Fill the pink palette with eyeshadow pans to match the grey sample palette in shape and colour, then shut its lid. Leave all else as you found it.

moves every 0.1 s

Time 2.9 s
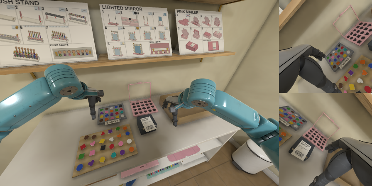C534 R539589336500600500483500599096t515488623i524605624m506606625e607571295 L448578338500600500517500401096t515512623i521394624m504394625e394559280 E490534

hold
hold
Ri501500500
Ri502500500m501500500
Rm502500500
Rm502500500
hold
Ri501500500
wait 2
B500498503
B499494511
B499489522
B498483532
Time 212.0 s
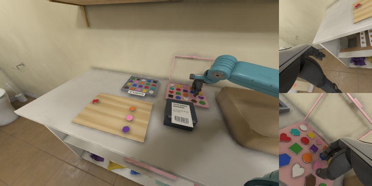C538 R582584361501600502534498594034t515522624i524571625m506572625e625543285 L389576260500600500540500408096t515512623i521394624m504394625e386519165 E476538

R500490500504499499500t500497500i500503500m500503500
R500479501507498498500t500492500i500508500m500508500
R499467504510497497500
R498459509511496497500
R498454516512496497500
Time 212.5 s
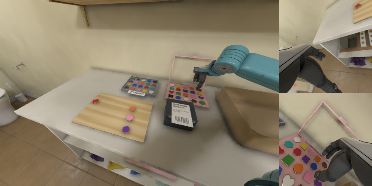C538 R582569365504598517529482594049t515515624i524579625m506579625e626542284 L389576260500600500540500408096t515512623i521394624m504394625e386520166 E476538

R498453521512497497500
R498455526512497497500
R499458531512496497500
R501463536513496497500
R503468540513497497500
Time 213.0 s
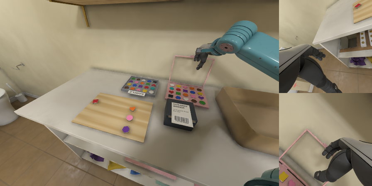C538 R582546382508592539521461589050t515514624i524579625m506580625e621540292 L389576260500600500540500408096t515512623i521394624m504394625e386520166 E476538

R505478541513497497500
R506488539512496497500
R507498531511497497500
R506504521510497497500
R503504511
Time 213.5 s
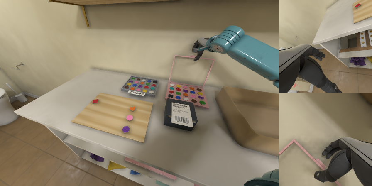C538 R585542398510583555514444582050t515514624i524579625m506580625e619541296 L389576260500600500540500408096t515512623i521394624m504394625e386519165 E476538

hold
hold
hold
R500506499
R500511499
R500515499
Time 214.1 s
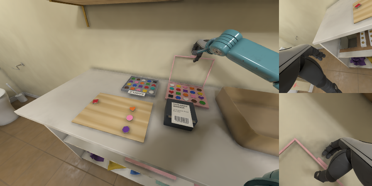C538 R585544398510582556514443581050t515514624i524579625m506580625e619541295 L389576260500600500540500408096t515512623i521394624m504394625e386519165 E476538

R500516499
R500516499
R499515498
R498509494499499500500
R496501490498498500500
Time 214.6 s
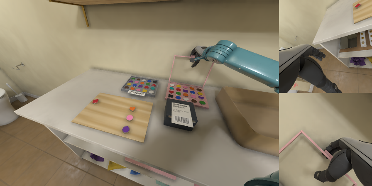C538 R584552397509582556513443581050t515514624i524580625m506580625e621542293 L389576260500600500540500408096t515512623i521394624m504394625e386519165 E476538

R493496484497495501500
R490495478496492501500
R487495473495489500500
R485497469495486500500
R484501467495484500500
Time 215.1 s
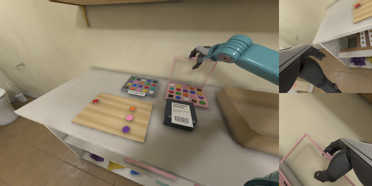C538 R578550385500586551500449586050t515514624i524580625m506580625e625541286 L389576260500600500540500408096t515512623i521394624m504394625e386519165 E476538

R483504466495484500500e511501478
R483509469496484500500e509504481
R484514472497483500500
R485520471498483500500
R486527469499484500500
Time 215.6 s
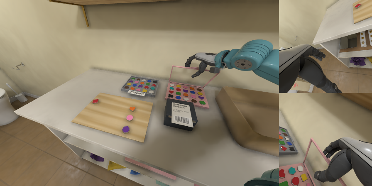C538 R569556368487589544474454585050t515514624i524579625m506580625e630542274 L389576260500600500540500408096t515512623i521394624m504394625e386519165 E476538

R488531471500485500500
R490533475500487500500
R492534479499490500500
R493533484499492501500
R495531488
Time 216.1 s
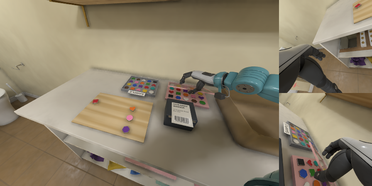C538 R563573355478589540456454577050t515514624i524579625m506580625e632542263 L389576260500600500540500408096t515512623i521394624m504394625e386519165 E476538

R497528491
R497524493e500508498
R498521495
R499517497
R500513498499500499500
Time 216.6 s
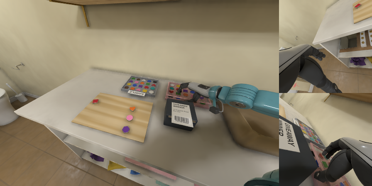C538 R562585352477589539456454577050t515514624i524579625m506580625e632545261 L389576260500600500540500408096t515512623i521394624m504394625e386519165 E476538

R502507496496500497500
R506501494492500495500
R509497491489500493500
R512496488487500492500
R513496486486500492500
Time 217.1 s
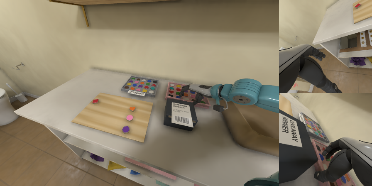C538 R566586347486596525452471583050t515514624i524579625m506580625e632540261 L389576260500600500540500408096t515512623i521394624m504394625e386519165 E476538

R512495487486500492500
R509496490488500493500
R506498493490499494500
R503502496494500497500
R501506499498500499500
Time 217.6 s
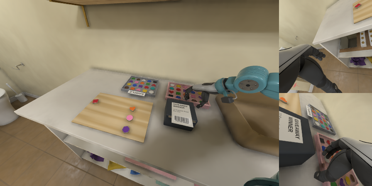C538 R571585342496600506450493586050t515514624i524579625m506580625e632538263 L389576260500600500540500408096t515512623i521394624m504394625e386519165 E476538

R500507500
R500507501
R500508500
R500509500
hold
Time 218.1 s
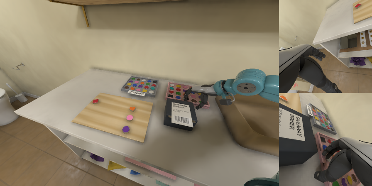C538 R571588342496600507450492586050t515514624i524579625m506580625e632538263 L389576260500600500540500408096t515512623i521394624m504394625e386520166 E476538

hold
hold
R501493500499501499500i500502501
R501482500498502499500e500503502
R502468499499503499500e500504501
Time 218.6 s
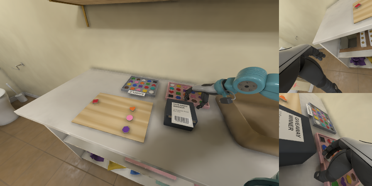C538 R571586342496600506450493587051t515514624i524580626m506580625e632538263 L389576260500600500540500408096t515512623i521394624m504394625e386519165 E476538

R504459497499504499500t500498500i500502500m500502500
R507453493499504499500t500492500i500507499m500508500
R510451490499503500500t500487500i500513499m500513500
R515452486499503500500t500483500i500516500m500517500
R518455483498504499500t500483499i500517500m500517500e501502497
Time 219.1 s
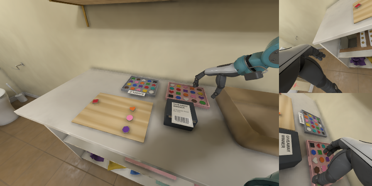C538 R575561337498600504456495590076t515502625i524593626m507593625e632538262 L389575260500600500540500408096t515512623i521394624m504394625e386519165 E476538

R520460482498504499500t500486498i500512499m500514500e501503497
R520467482498503499500i500507499
R517477484499503499500
R512485489
R506493495499501500500
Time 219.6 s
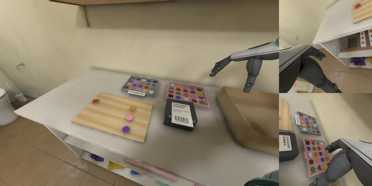C538 R584545329499600502461497592096t515488623i524604625m507606626e632538259 L389575260500600500540500408096t515512623i521394624m504394625e386519165 E476538

R502498499499501500500
R500500500
hold
hold
hold
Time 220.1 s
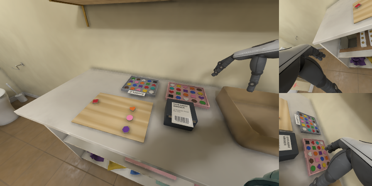C538 R585545328499600502462498593096t515488623i524604625m507606626e632538259 L389575260500600500540500408096t515512623i521394624m504394625e386519165 E476538

hold
hold
hold
hold
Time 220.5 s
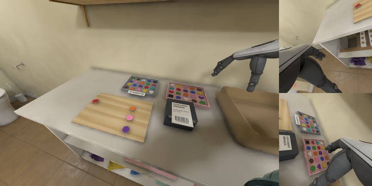C538 R585545328499600502462498593096t515488623i524604625m507606626e632538259 L389575260500600500540500408096t515512623i521394624m504394625e386519165 E476538

hold
hold
hold
hold
hold
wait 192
done
